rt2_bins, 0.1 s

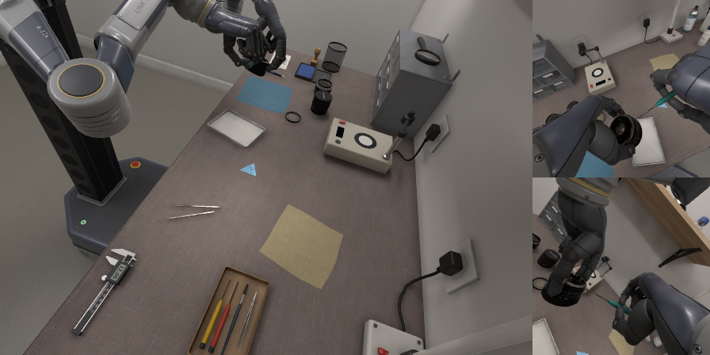R 514 8 254, 46 -4 -89, 86 27 44, 0, tips 18 35 107, 19 54 109, 7 45 64, -10 43 57, -22 42 52. L 496 107 220, -23 -36 -91, -97 0 25, 55, tips 16 -13 124, 24 -83 125, 6 -84 125, -10 -43 55, -22 -42 51. Camera 685 -605 596, -8 65 -75, 94 30 16

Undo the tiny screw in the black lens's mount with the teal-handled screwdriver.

0 129 128 128 128 128 128 255 128 128 128 128 128 128 128 128 128 128 128 128 128 128 128 128 128 128 128 128 128 150 128 128 128 128 128 128 128 128 128 128 128 128 128 128 128
